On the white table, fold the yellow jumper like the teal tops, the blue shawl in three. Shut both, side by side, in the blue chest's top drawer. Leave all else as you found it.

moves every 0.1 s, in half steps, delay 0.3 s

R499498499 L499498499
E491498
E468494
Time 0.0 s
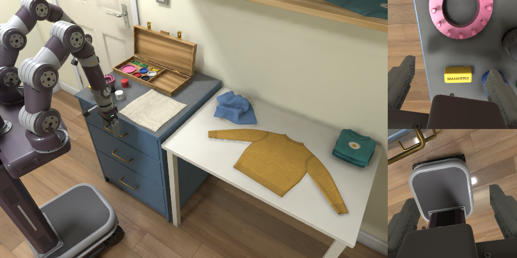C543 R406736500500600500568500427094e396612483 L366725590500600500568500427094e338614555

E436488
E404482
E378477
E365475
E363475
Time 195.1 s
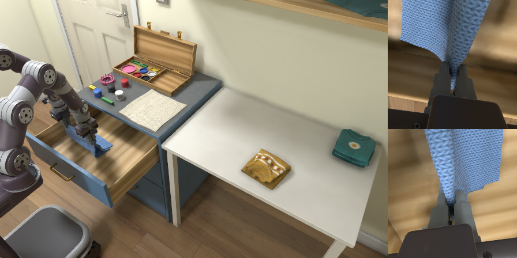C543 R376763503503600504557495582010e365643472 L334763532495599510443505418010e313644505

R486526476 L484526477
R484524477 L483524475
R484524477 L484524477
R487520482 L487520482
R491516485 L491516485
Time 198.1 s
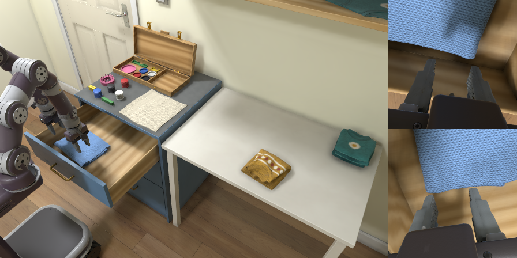C543 R370756494503600505557495582044e361635465 L328757524499600507443505418044e308635501

hold
hold
R506472510502500499503 L506470510499500498503
R516444523503500498506 L514442524500500496505
R518434526 L518434526
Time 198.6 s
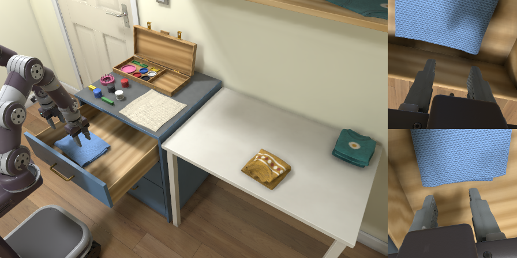C543 R371752496503600504557495582044e361632463 L329752525500600507444506418044e306632500

R518436526501500497500 L518434526501502497503
R519436528501500497500 L519434528501502495500
R518440526503500498500 L516440526
R509462515 L509464515
R502488503500500500503 L502488503
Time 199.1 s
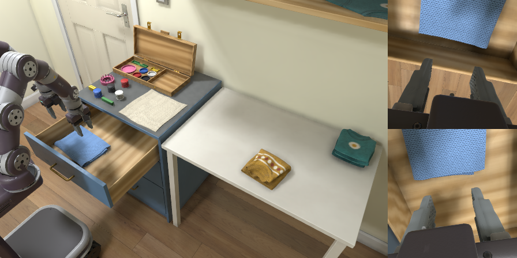C543 R376736503504600506556492582050e360625456 L334735532504600507443508418052e299625497

L499498498502500499500
hold
hold
hold
B500498500
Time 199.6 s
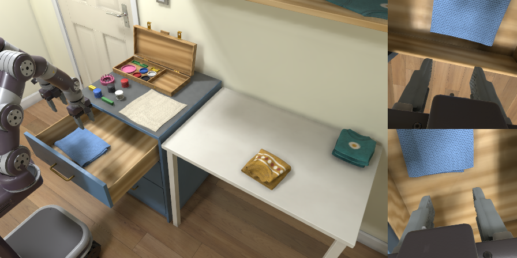C543 R377731505505600507556492582053e360623455 L335731534505600508443509418052e298624496

B500493500
B500486499
B500478498
B499471498
B499464498
B499457497
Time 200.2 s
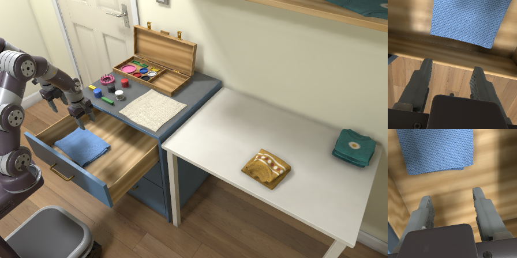C543 R381731503505600507557491582053e365623451 L339731532505600507443509418052e303624493

B499451497
B499445497
B499441496
B499438495
B499434496
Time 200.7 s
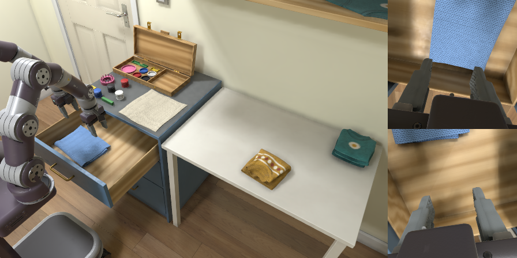C543 R401731489505600507557491581053e385623437 L359731519505600507442509419052e324624479

B499432496
B498430495
B498429495
L501498497 B499430495
B499430495
